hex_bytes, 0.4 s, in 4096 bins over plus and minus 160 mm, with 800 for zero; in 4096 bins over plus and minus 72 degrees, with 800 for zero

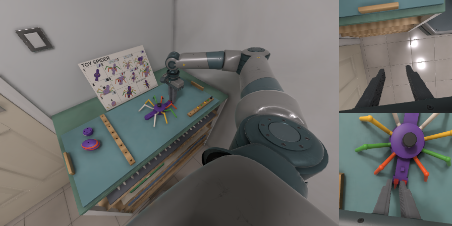R 20 539 583, 0 100 0, -68 0 73, 18. L -569 460 47, 1 100 0, 67 0 -74, 50. Base. Head -39 49. Camera 1388, 0 76 65, 100 0 0

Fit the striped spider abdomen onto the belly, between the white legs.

9428255E8802800843DC18008008008008008009B6800800800800800
